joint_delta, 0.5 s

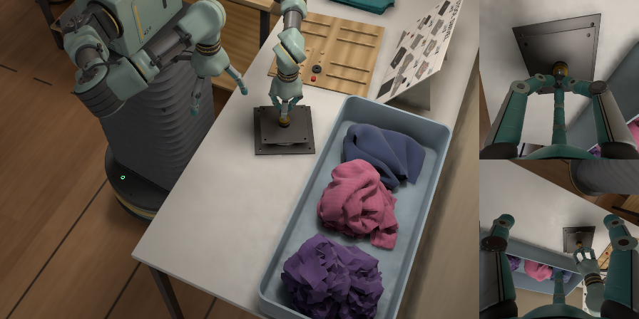R joints 116 38 -85 102 -114 133 110, 444 -183 1117, 0 0 -100, 0 100 0, 142, tips 0 -82 147, 71 41 147, -71 41 147. L joints 90 12 -91 77 -124 108 86, 554 21 894, 0 0 -100, 56 83 -1, 15, tips 0 14 146, 14 -8 146, -13 -8 146. Torso joints 312. Base. Camera 987 -871 2110, -31 46 -83, 84 54 -2

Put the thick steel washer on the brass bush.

L500503499500500499498485t500488494i484508491m516509490 B500500500
